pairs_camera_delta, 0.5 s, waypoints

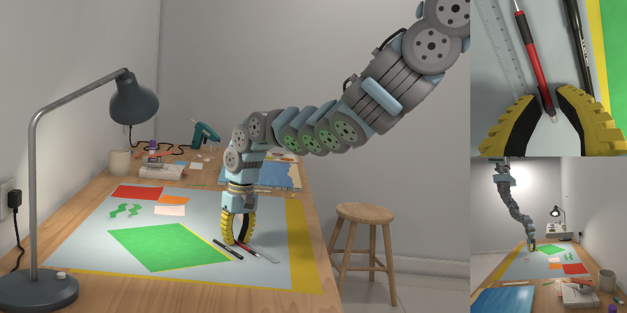R 3 222 1612, -8 98 21, -86 4 -51, 22. Base. Camera 555, 8 -98 -21

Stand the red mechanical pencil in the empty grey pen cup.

position x=+1 y=+6 z=+0 rotation rx=+0.1 ry=+0.0 rz=+0.0 grip=-10 | base forward=+0 left=+0 turn_left=+0.0
